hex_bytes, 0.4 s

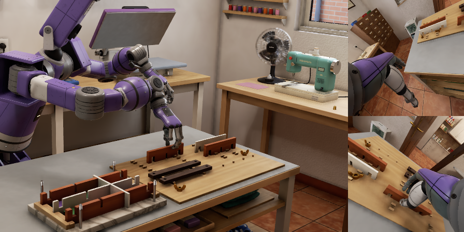R 17 593 1740, 0 100 0, 67 0 -74, 24, tips 15 27 125, 24 67 125, 6 66 125, -10 40 66. L -51 533 2161, 0 100 0, -98 0 21, 96, tips 15 12 123, 21 -106 124, 4 -106 125, -13 -107 122. Base. Camera 654, 1 27 96, 100 -4 0

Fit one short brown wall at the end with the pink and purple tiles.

7FF7FA8908077F27F2BE9800800800800800800800800800800800800800800800800800800000800800800800800800800800800800800800800800800
